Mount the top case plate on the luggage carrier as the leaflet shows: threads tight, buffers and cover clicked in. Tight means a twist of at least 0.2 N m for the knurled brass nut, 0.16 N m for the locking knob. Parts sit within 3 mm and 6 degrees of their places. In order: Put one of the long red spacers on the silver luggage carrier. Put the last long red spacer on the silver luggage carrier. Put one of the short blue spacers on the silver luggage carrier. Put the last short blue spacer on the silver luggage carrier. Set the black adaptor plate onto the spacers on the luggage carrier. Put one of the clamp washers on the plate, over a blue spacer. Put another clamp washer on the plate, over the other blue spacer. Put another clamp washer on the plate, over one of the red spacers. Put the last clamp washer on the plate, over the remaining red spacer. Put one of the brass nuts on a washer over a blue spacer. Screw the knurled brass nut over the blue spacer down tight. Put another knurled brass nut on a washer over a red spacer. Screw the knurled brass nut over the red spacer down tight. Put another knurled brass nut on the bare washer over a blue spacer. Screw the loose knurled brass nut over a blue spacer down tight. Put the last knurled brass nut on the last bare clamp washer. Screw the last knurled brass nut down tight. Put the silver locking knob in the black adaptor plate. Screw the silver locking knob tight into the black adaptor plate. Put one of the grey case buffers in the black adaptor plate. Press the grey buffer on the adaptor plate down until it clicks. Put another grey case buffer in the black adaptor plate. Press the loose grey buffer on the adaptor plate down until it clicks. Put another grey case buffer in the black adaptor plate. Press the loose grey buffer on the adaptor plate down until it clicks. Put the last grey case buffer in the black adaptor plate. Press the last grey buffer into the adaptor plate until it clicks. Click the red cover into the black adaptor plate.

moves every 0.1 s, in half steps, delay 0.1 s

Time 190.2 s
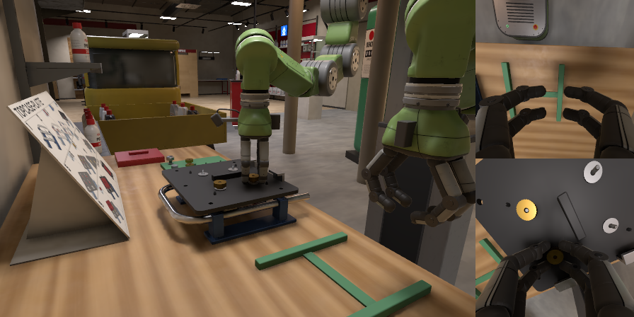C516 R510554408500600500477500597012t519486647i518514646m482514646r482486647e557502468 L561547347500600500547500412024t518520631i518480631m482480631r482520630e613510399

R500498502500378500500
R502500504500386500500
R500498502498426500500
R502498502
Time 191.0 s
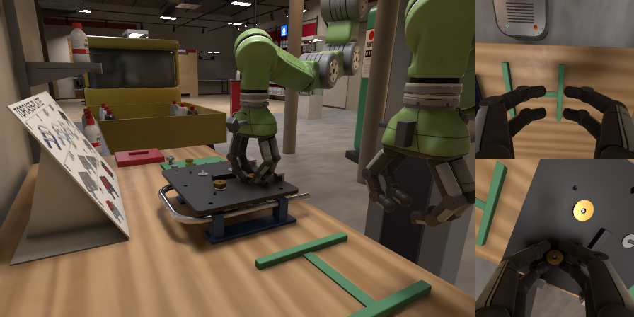C516 R510554408500600500416500554012t519486647i518514646m482514646r482486647e557498469 L561547347500600500547500412024t518520631i518480631m482480631r482520630e613510399

R502498502500506500500t500505500i500496500m500496500r500505500
R502498502500510500500t500505500
R502498502500520500500t500505500i500496500m500496500r500505500
R502498502500558500500t500505500i500496500m500496500r500505500
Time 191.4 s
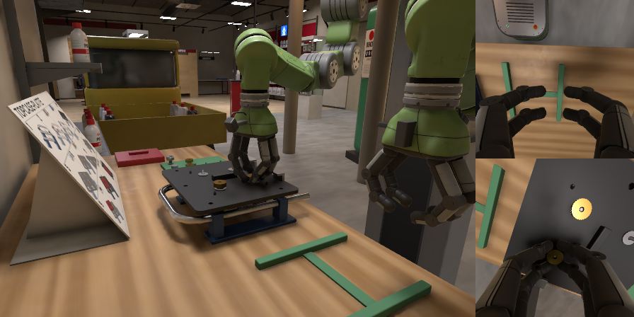C516 R510554408500600500419500559004t519491647i518511646m482511646r482490647e557499469 L561547347500600500547500412024t518520631i518480631m482480631r482520630e613510399

R502500502500596500500t500505500i500496500m500495500r500505500
R502500502500618502500i500501500m500495500r500499500
R500500504500622502500t500503498i500497498m500496498r500503498
R502500504500622500500t500508495i500490495m500489494r500511494
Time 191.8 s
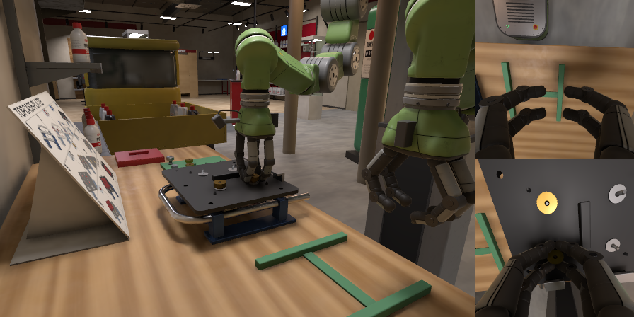C516 R510554408500600500475500597000t519494648i518509647m482508647r482492647e557501468 L561547347500600500547500412024t518520631i518480631m482480631r482520630e613510399

R502500504498622500500t500513493i500482492m500483491r500519491
R502498502500622500500t500514493i500481491m500482490r500519490
R502498502500622500500
R502498502500622500500t499511494i500485492
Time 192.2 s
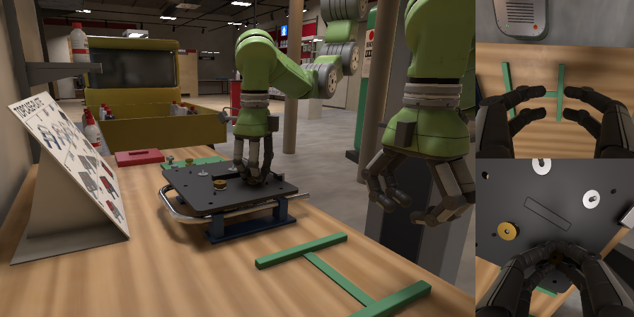C516 R510554408500600500567500574000t519497645i518504645m482506645r482496645e557506468 L561547347500600500547500412024t518520631i518480631m482480631r482520630e613510399

R502498502500622500500
R500498502500622500500m500483491
R500498502500622500500
R502498502500622500500m500486493r500515492
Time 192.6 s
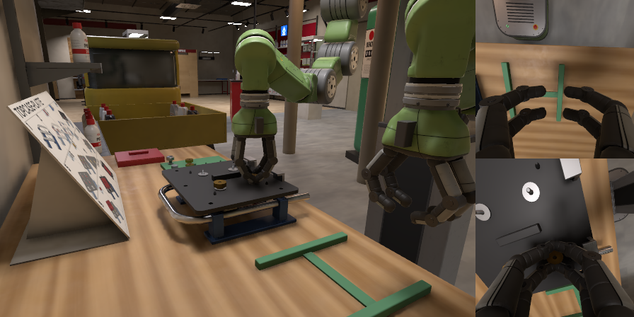C516 R510554408500600500600500494000t519497645i518504644m482504644r482498644e556510467 L561547347500600500547500412024t518520631i518480631m482480631r482520630e613510399

R502496502500622500500
R502498502500622500500
R502498502500624500500
R502498502500622500500m500485492
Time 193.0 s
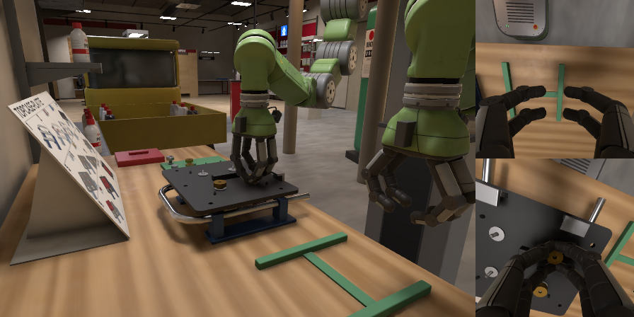C516 R510554408500600500559500419000t519497646i518504644m482504645r482498644e556513467 L561547347500600500547500412024t518520631i518480631m482480631r482520630e613510399

R502498502500622500500
R502498502500622500500
R502498502500622500500
R502498502500622500500
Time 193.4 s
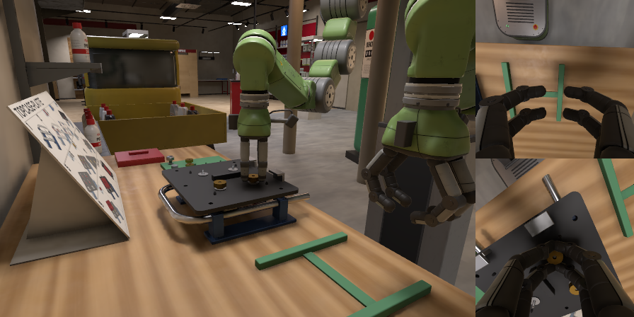C516 R510554408500600500475500403000t519497646i518504644m482504644r482498645e555515466 L561547347500600500547500412024t518520631i518480631m482480631r482520630e613510399

R502498502500622502500
R502498502500622502500
R502498502498622500500
R502498502498622500500
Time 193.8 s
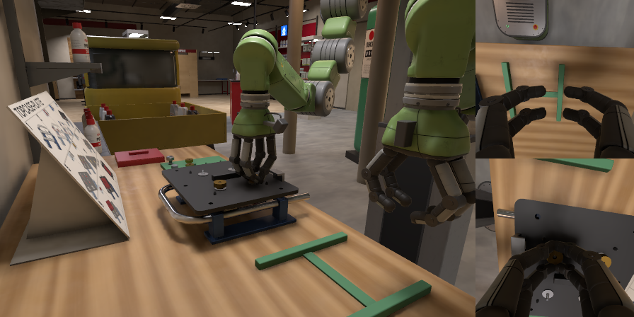C516 R510554408500600500409500458000t519497646i518504644m482504645r482498644e555517466 L561547347500600500547500412024t518520631i518480631m482480631r482520630e613510399

R502498502500614500500
R502498502500574500500
hold
hold
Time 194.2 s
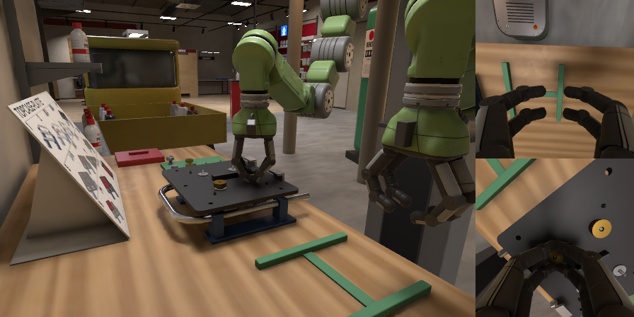C516 R510554408500600500401500512000t519497645i518504644m482504645r482498644e554518465 L561547347500600500547500412024t518520631i518480631m482480631r482520630e613510399

hold
R500498502500498500500t499510495i500487493m500487493r500512493
R500498502500494500500t499501498i500496498m500496497r500503498
R502498502500492500500t499492500i500507501m500506501r500492501
R502498502500484500500t499489501i500511502m500510502r500488502
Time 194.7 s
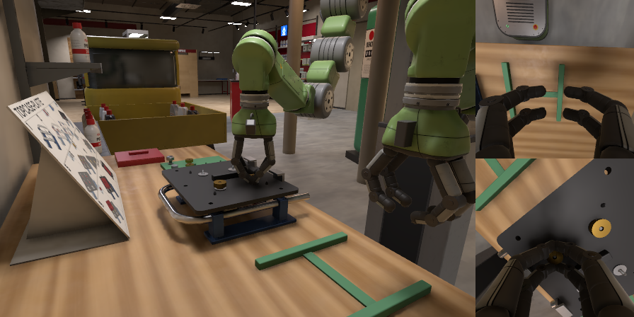C516 R510554408500600500400500509000t519497645i518504644m482504644r482498644e554518465 L561547347500600500547500412024t518520631i518480631m482480631r482520630e613510399

R502496502500444500500t499488502i500512503m500512503r500487503
R502498502500402500500t500491502i500511503m500511503r500488503
R502498502500382500500t500498500i500504501m500505501r500495501
R502498502500378500500t500501500i500500499m500500501r500499500
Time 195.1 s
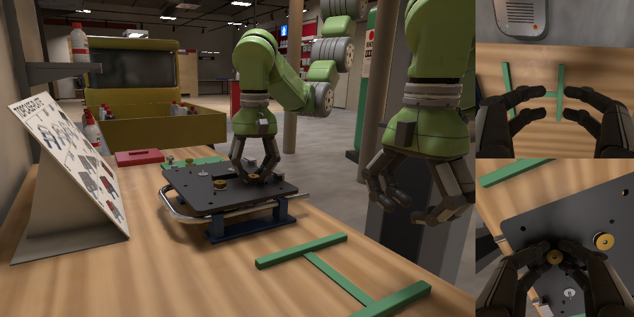C516 R510554408500600500404500472015t518484647i518515647m482515647r482485647e555518465 L561547347500600500547500412024t518520631i518480631m482480631r482520630e613510399

R502500504500378500500i500498499m500498499r500502499
R502500502500378500500r500502500
R500498502500378500500
R500498502500376500500r500501500
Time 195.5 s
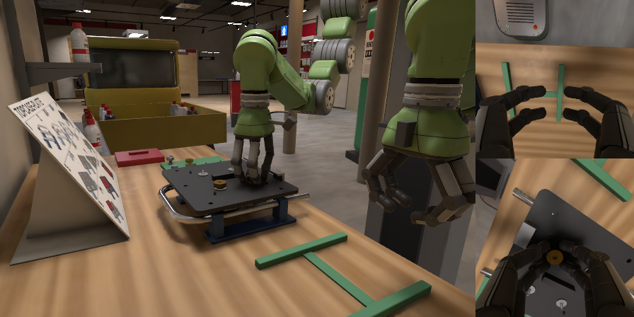C516 R510554408500600500472500404014t518485647i518515646m482515646r482485647e555515466 L561547347500600500547500412024t518520631i518480631m482480631r482520630e613510399

R502498504500378500500
R502500502500378500500
R502498502500378500500
R502500502500378500500
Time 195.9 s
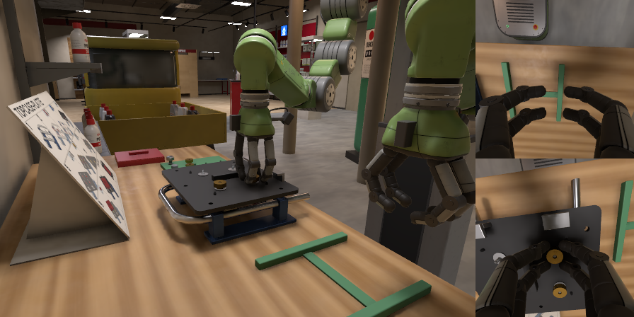C516 R510554408500600500556500417013t518485647i518515646m482514646r482486647e556513467 L561547347500600500547500412024t518520631i518480631m482480631r482520630e613510399

R502498502500376500500
R500498504500376500500
R500498502500378500500
R502500502500378500500
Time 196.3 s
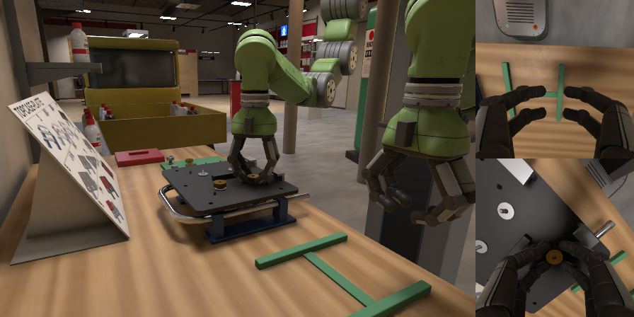C516 R510554408500600500600500492013t518485647i518515646m482514646r482486647e556510467 L561547347500600500547500412024t518520631i518480631m482480631r482520630e613510399

R502498502500378500500
R502498502500378500500
R502498502500378500500m500500501
R502500504500376500500
